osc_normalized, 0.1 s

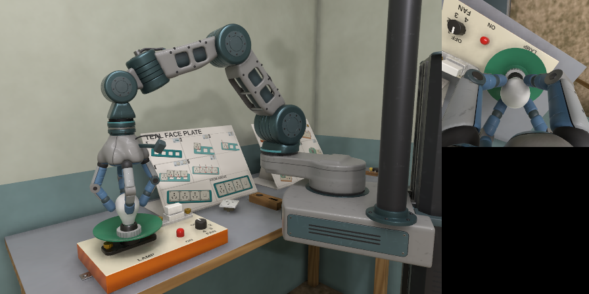R 479 326 144, 0 0 -100, 62 78 0, 49, tips 0 -34 156, 34 0 157, 0 34 157, -34 0 157. Base. Camera -26 831 374, 45 -88 -15, -89 -45 -2

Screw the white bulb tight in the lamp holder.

[0.000, 0.000, 0.000, 0.000, 0.000, -0.195, 0.58, 0.000, 0.000, 0.000, 0.000, 0.000, 0.000, 0.000, 0.000, 0.000, 0.000, 0.000, 0.000, 0.000, 0.000, 0.000]
